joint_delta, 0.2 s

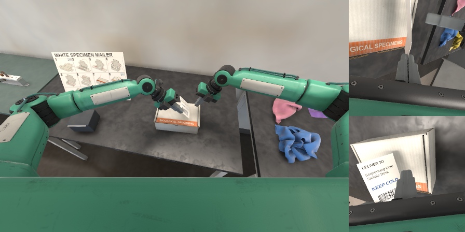R joints 76 43 -91 101 89 -59 62, 584 -121 952, 4 41 -91, -12 -90 -42, 0. L joints 66 34 -82 103 95 -51 52, 523 -29 975, -9 -70 -71, -9 -70 71, 0. Torso joints 717. Base. Head 0 55. Camera 128 0 1497, 57 0 -82, 0 -100 0

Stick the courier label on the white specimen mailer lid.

R500499500499499500501500 L484501498487496508484500 B500500500 E500500
